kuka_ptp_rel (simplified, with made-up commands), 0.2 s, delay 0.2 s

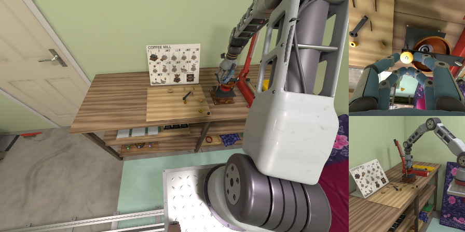R joints 18 47 84 0 50 62, 805 -199 184, -1 0 -100, 18 -98 0, 27, tips 18 -21 147, 18 21 147, -18 7 147, -18 -8 147. Torso joints 550. Base. Head -6 54. Camera 195 183 672, 58 -6 -81, -10 -99 0

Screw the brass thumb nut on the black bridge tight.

GRIP(5.3)
SET_thumb({thumb_x 0.0, thumb_y 18.9, thumb_z -16.6})
SET_index({index_x 0.0, index_y -21.5, index_z -26.8})
SET_middle({middle_x 0.0, middle_y -20.2, middle_z -29.4})
SET_ring({ring_x 0.0, ring_y 19.8, ring_z -29.3})
